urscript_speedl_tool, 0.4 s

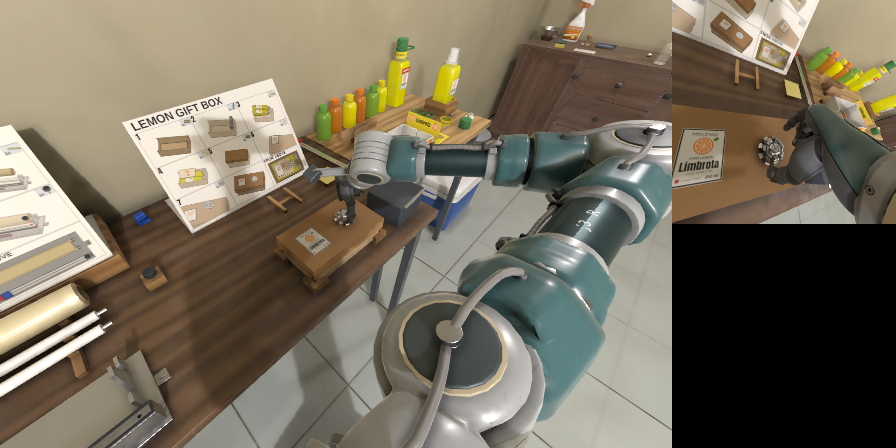R 22 451 502, 0 100 0, -24 0 97, 44, tips 15 6 124, 15 87 125, 7 43 74, -10 41 64, -22 40 59. Base. Head -56 45. Camera 559, 0 71 70, 100 0 0

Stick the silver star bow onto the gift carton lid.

speedl(in_tool([0.000, 0.000, -0.185, 0.00, 0.00, 0.00]), a=5)
rq_move(137)
set_thumb([0.000, 0.000, 0.000])
set_index([0.000, 0.000, 0.000])
set_middle([0.000, 0.000, 0.000])
set_ring([-0.001, -0.003, 0.000])
set_little([0.000, 0.000, 0.000])
set_base([0.000, 0.000, 0.000])
set_head([0.00, 0.00])
